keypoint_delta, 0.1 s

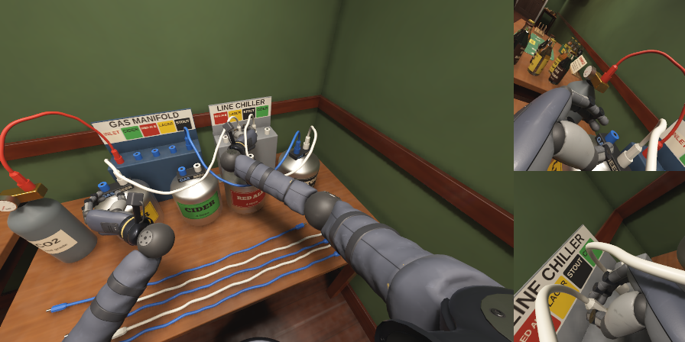R -69 405 692, -41 19 89, 90 -5 43, 10, tips 16 34 124, 23 59 126, 8 59 125, -10 43 56, -22 42 51. L -399 400 337, -45 17 88, 89 14 43, 23, tips 15 -28 124, 24 -66 125, 6 -65 125, -10 -40 66, -21 -39 59. Base. Camera 683, 0 68 74, 100 0 0

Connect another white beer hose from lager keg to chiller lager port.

R498507502510501503491502494t504545473i495473487m496478487r500500500l500500500 L499501502505501501497500497t500500500i500499500m500500500r500500500l500500499 B500500500
